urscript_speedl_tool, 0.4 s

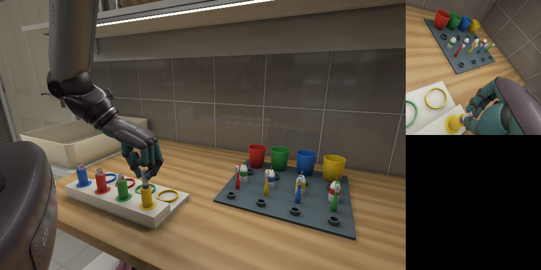R -139 231 477, 3 100 0, 100 -3 4, 6, tips 16 35 124, 21 56 125, 4 57 125, -10 40 66, -21 39 60. Base. Camera 351, -1 29 96, 100 3 0

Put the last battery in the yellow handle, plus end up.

speedl(in_tool([0.000, -0.002, 0.026, 0.00, 0.00, 0.00]), a=5)
rq_move(255)
set_thumb([0.000, 0.000, 0.000])
set_index([0.000, 0.000, 0.000])
set_middle([0.000, 0.000, 0.000])
set_ring([0.000, 0.000, 0.000])
set_little([0.000, 0.000, 0.000])
set_base([0.000, 0.000, 0.000])
